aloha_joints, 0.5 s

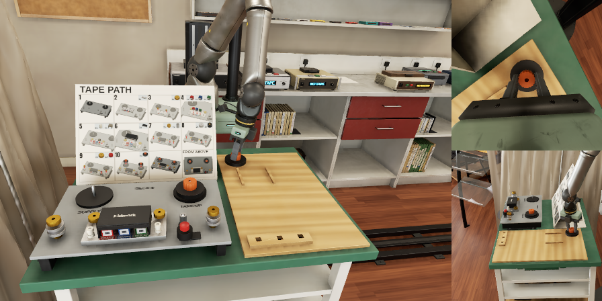R joints -46 30 -28 135 17 27 125, 351 95 38, -8 -14 -99, -87 50 0, 33. Torso joints 577. Base. Camera 1234 -108 509, -88 17 -45, 16 99 5
[-0.803, 0.521, -0.485, 2.357, 0.293, 0.464, 2.181, 0.30, 0.577, 0.000, 0.000, 0.000]

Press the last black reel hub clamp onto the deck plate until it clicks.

[-0.861, 0.446, -0.553, 2.353, 0.236, 0.545, 2.221, 0.20, 0.577, 0.000, 0.000, 0.000]
